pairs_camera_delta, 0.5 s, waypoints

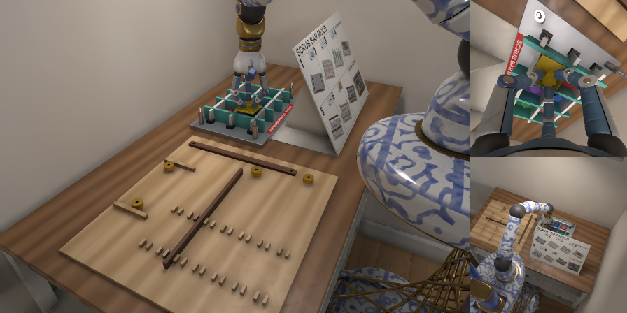R 39 -158 961, 0 83 56, -88 -26 40, 22, tips 0 -18 146, 16 9 146, -17 10 146. Base. Camera 522, -2 -81 -59

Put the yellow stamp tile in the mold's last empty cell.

position x=+0 y=+6 z=+5 rotation rx=+1.3 ry=+0.5 rz=-0.7 grip=-15 thumb thumb_x=+0 thumb_y=+10 thumb_z=-5 index index_x=-14 index_y=-7 index_z=-7 middle middle_x=+12 middle_y=-7 middle_z=-6 | base forward=+0 left=+0 turn_left=+0.0
